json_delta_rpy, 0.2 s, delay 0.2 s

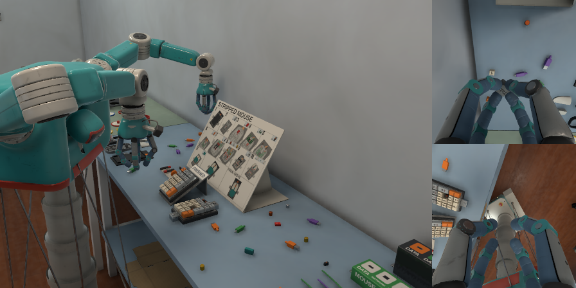R 336 -185 262, 1 -1 -100, -97 -24 0, 29, tips 0 -21 123, 22 0 123, 0 21 123, -21 0 123. L 408 572 181, 2 0 -100, -12 -99 0, 11, tips 0 11 123, 13 0 123, 0 -13 122, -12 0 123. Base. Camera 660 -1132 702, -11 92 -37, 99 12 1

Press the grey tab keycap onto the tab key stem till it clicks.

{"left": {"position": {"x": -19.1, "y": -35.1, "z": 15.3}, "rotation": {"roll": 0.0, "pitch": -0.1, "yaw": -3.2}, "grip": 0.00}}
